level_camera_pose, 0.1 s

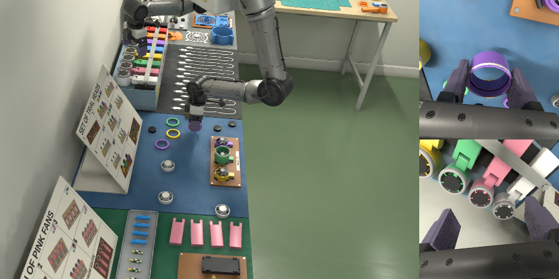R -231 935 1691, -5 100 6, 67 7 -74, 94. L 43 1119 1450, 0 100 0, -2 0 -100, 55. Base. Camera 1182, 6 64 77, 100 -9 0
R442734673495600506567507426094 L511780612500600500498500400055 B500500500

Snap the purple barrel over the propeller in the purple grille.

L519776607500600500498500400046
